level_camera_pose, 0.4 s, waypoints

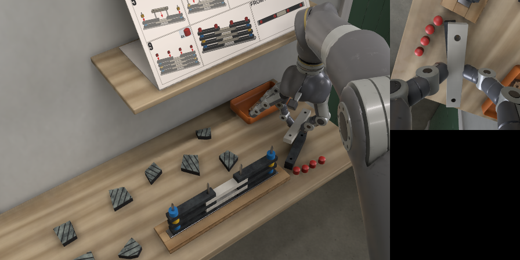R 220 718 709, -2 100 2, -83 -2 55, 15, tips 0 -20 175, 30 112 167, 0 18 178, -30 112 167. Base. Camera 847, -4 72 70, 100 6 0
R555680427498600502417498555015t500500500i500500500m500500500r500500500 B500500500

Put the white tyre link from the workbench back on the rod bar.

R541667416499600501425498566001t500529486i500487508m500457474r500487508 B499500500
